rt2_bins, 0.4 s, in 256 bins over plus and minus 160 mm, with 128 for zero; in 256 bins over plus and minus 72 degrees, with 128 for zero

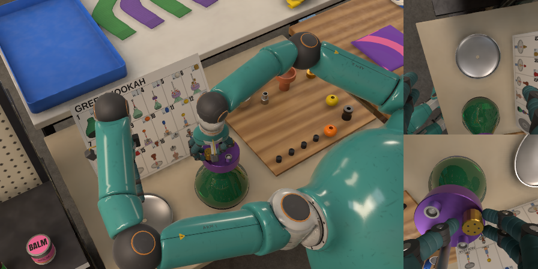R 414 182 212, 21 -10 -97, 50 87 2, 28, tips 0 -23 146, 12 22 147, -12 22 146. L 453 404 274, 1 0 -100, 93 -36 1, 126, tips 0 75 145, 12 -74 147, -12 -74 147. Base. Camera -228 661 1231, 53 -37 -76, -63 -78 -5

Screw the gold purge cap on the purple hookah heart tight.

0 128 128 129 127 128 127 244 128 134 128 128 124 127 128 124 128 128 128 128 128 128 128 0 128 128 128 128 128 128 128 128 128 128 128 128
